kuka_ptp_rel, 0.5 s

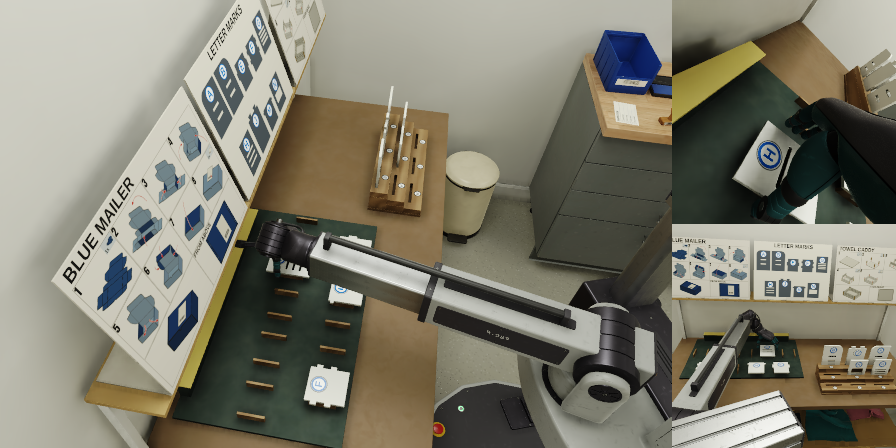R joints 32 90 233 -36 -83 80, 628 -490 49, 0 0 -100, -35 -94 0, 93, tips 15 -10 122, 21 104 119, 4 105 123, -13 105 119, -28 102 98. Torso joints 546. Base. Camera 676 371 1139, -14 -65 -75, -98 18 3

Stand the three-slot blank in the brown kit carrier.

PTP_REL {A1 -0.04, A2 -0.81, A3 0.1, A4 -0.06, A5 0.63, A6 0.52}
GRIP(84.1)
SET_thumb({thumb_x 0.1, thumb_y 8.2, thumb_z 0.1})
SET_index({index_x -0.1, index_y 0.8, index_z -1.2})
SET_middle({middle_x 0.1, middle_y -6.7, middle_z 0.0})
SET_ring({ring_x 0.1, ring_y -7.0, ring_z 0.1})
SET_little({little_x 0.1, little_y -4.6, little_z 2.4})
